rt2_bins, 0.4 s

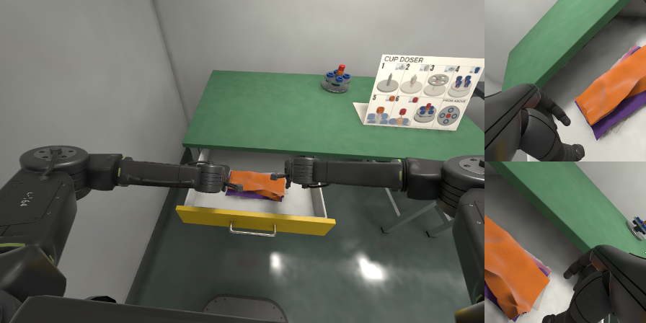R 540 -122 870, 0 0 -100, 100 0 0, 35, tips 12 6 104, 13 72 106, 5 37 63, -8 33 55, -18 32 50. L 495 100 874, 1 0 -100, -100 3 -1, 17, tips 13 -17 105, 13 -57 105, 5 -36 63, -8 -34 55, -18 -33 50. Base. Head 5 50. Camera 131 7 1444, 64 6 -77, 9 -100 0

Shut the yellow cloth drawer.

0 126 121 141 128 128 128 143 128 128 128 128 128 128 128 128 128 128 128 128 128 128 128 89 142 130 128 129 124 239 128 122 128 128 133 128 128 128 128 128 128 128 128 128 128 128 128 128 128 128
